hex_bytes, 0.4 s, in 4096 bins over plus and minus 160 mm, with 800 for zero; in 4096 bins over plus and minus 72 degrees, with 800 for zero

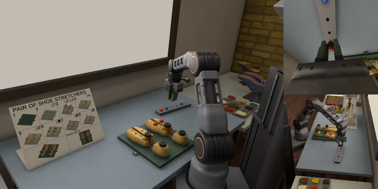R 202 516 1172, 0 100 0, 65 0 -76, 18. Base. Camera 600, 2 40 92, 100 -5 0

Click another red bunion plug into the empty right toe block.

49092373D80480B434E47800800800
